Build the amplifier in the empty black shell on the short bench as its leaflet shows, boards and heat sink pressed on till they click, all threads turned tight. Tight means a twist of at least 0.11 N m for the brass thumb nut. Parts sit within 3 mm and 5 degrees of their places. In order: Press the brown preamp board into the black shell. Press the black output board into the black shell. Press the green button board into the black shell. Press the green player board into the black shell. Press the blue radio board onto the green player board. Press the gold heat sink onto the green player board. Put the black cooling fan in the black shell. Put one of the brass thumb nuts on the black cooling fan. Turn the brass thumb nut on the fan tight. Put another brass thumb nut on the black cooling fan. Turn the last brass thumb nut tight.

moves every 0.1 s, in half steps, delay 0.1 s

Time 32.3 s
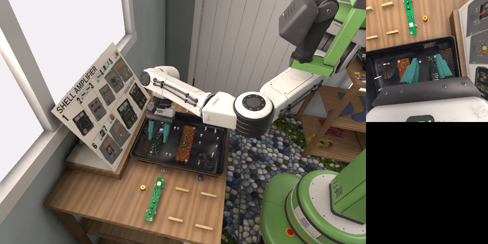C546 R490670380491589456402500520045e558602351

R502486390
R502486390
R502486390e543484460
R501488394e535484468
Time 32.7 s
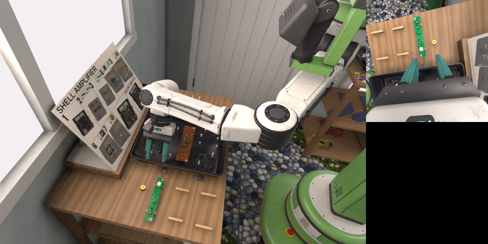C546 R490667357491589456402500520045e567599341

R501496411e529490476
R500504430
R500510452
R500514469
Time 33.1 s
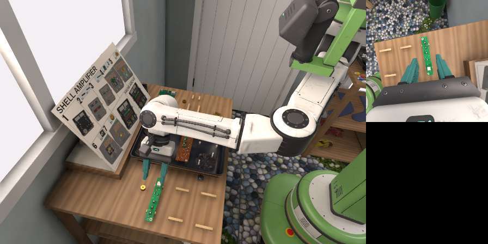C546 R490667339491589456402500520045e572598337

R500512485
R501510496500500500500
hold
hold
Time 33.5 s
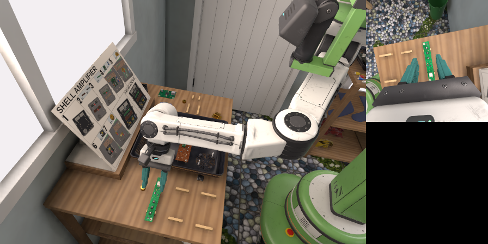C546 R490669336491589456402500520045e573599337

hold
R500500500
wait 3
R501508502500500500497
R502518501
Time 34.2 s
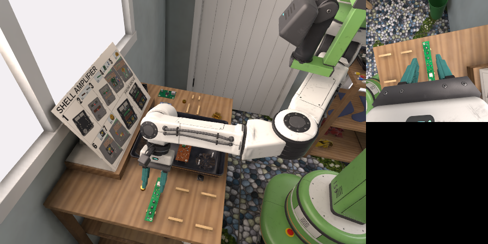C546 R490670336491589456402500520045e573600337

R502532501
R501544502
R501556504
R501560504
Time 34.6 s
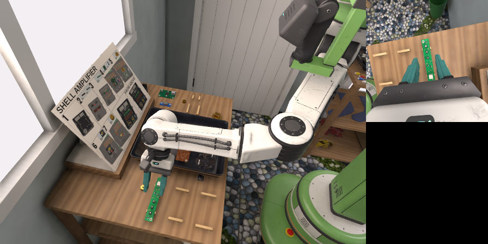C546 R491679337492589456402500519042e572605339

R501556502
R502548499
R502534501e498512507
R500524500
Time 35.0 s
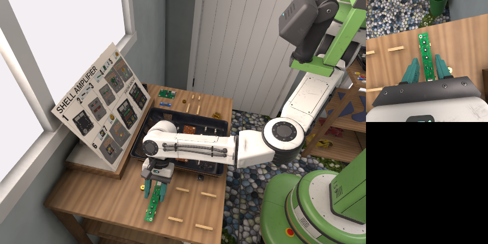C546 R491690337492589456402500520042e571610341

R500514500
R501510502
hold
hold
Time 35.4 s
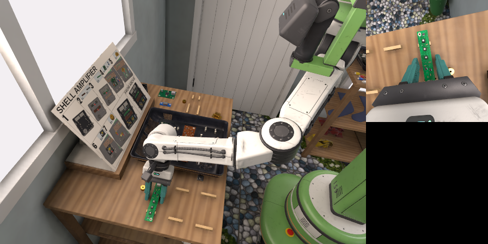C546 R491692337491589456402500520042e571611342

R500500500500502500472
hold
hold
hold
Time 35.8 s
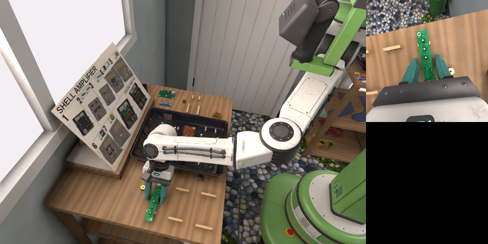C546 R491692337491589456402500520033e571611342

hold
hold
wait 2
R502490499
R502478499
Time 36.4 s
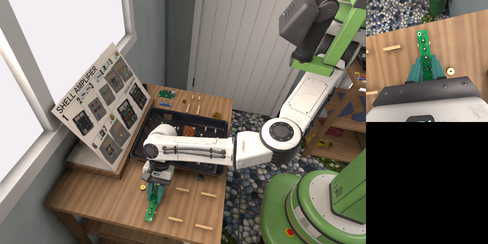C546 R491692337491589456402500520025e571611342

R500460500
R500446500
R502432506
R505426517
